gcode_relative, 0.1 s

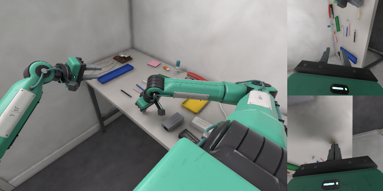R 475 -426 28, 35 -3 -94, 9 100 0, 1. L 633 -298 238, 3 -92 -39, 28 39 -88, 36. Camera 114 -63 573, 53 -53 -66, -71 -71 0

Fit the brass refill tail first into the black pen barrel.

T1 G91 G1 X6.1 Y1.7 Z21.0 A0.0 B-1.5 C1.0 S0.0
T2 G91 G1 X0.3 Y-3.9 Z-0.6
